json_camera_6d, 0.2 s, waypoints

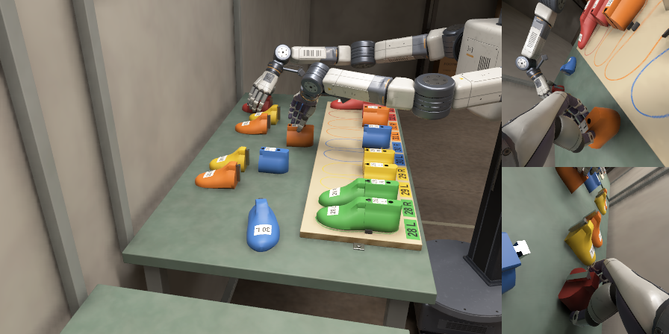R 41 -242 1769, -30 79 54, -37 43 -82, 72, tips 15 4 125, 21 91 126, 4 91 126, -13 86 122, -28 87 110. L 164 -135 1453, -31 82 47, -21 43 -88, 23, tips 15 -28 124, 21 -66 125, 4 -66 125, -13 -63 122, -28 -64 109. Base. Camera 585, -2 -89 -45
{"right": {"position": [0.041, -0.242, 1.769], "rotation": [0.880, 0.446, -0.163, -0.371, 0.430, -0.823], "gripper": 0.072, "thumb": [0.015, 0.004, 0.125], "index": [0.021, 0.091, 0.126], "middle": [0.004, 0.091, 0.126], "ring": [-0.013, 0.086, 0.122], "little": [-0.028, 0.087, 0.110]}, "left": {"position": [0.164, -0.135, 1.453], "rotation": [0.927, 0.373, -0.036, -0.206, 0.429, -0.880], "gripper": 0.023, "thumb": [0.015, -0.028, 0.124], "index": [0.021, -0.066, 0.125], "middle": [0.004, -0.066, 0.125], "ring": [-0.013, -0.063, 0.122], "little": [-0.028, -0.064, 0.109]}, "base": [0.000, 0.000, 0.000]}

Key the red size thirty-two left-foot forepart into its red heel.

{"right": {"position": [0.041, -0.246, 1.767], "rotation": [0.880, 0.446, -0.163, -0.370, 0.430, -0.824], "gripper": 0.055, "thumb": [0.018, 0.048, 0.117], "index": [0.020, 0.069, 0.125], "middle": [0.004, 0.078, 0.124], "ring": [-0.012, 0.087, 0.122], "little": [-0.028, 0.089, 0.109]}, "left": {"position": [0.163, -0.137, 1.451], "rotation": [0.927, 0.373, -0.036, -0.206, 0.429, -0.880], "gripper": 0.006, "thumb": [0.020, -0.067, 0.106], "index": [0.020, -0.044, 0.117], "middle": [0.005, -0.055, 0.121], "ring": [-0.012, -0.057, 0.120], "little": [-0.028, -0.063, 0.109]}, "base": [0.000, 0.000, 0.000]}
